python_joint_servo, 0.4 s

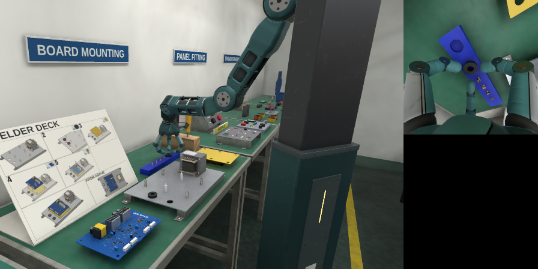R joints -32 21 63 -36 -64 -115, 494 195 839, 0 0 -100, -93 38 0, 39, tips 0 -28 137, 24 14 136, -24 14 137. Torso joints 802. Base. Camera -623 646 1270, 84 -47 -27, -47 -88 6
arm.servo_j([-0.567, 0.371, 1.100, -0.625, -1.110, -2.005])
arm.gripper.move(0.039)
arm.move_thumb(0.000, -0.028, 0.137)
arm.move_index(0.024, 0.014, 0.136)
arm.move_middle(-0.024, 0.014, 0.137)
torso.move(0.802)
base.move(0.000, 0.000, 0.000)

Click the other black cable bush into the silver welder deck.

arm.servo_j([-0.566, 0.384, 1.019, -0.647, -1.055, -1.959])
arm.gripper.move(0.040)
arm.move_thumb(0.000, -0.029, 0.137)
arm.move_middle(-0.025, 0.014, 0.137)
